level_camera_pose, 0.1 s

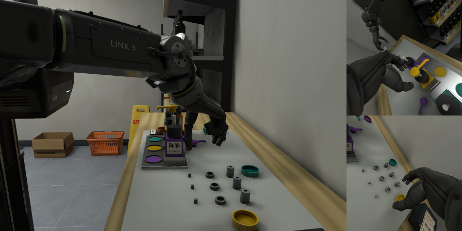R 66 182 500, 0 100 0, 88 0 48, 59, tips 13 3 104, 20 75 105, 5 75 105, -8 33 55, -17 32 50. L 13 137 871, -1 100 0, 11 0 99, 40, tips 12 -13 104, 20 -66 105, 6 -66 105, -8 -34 55, -18 -33 50. Base. Camera 1217, 0 24 97, 100 0 0
R517546375500600500588500548059t500500500i500500500m500500500r500500500l500500500 L503534468499600500511500599040t500500500i500500500m500500500r500500500l500500500 B500500500

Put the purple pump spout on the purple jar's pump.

R517546375500600500588500548060m500499500 L515541473500600500513500599041t500501500i500499500m500499500r500500501l501500500
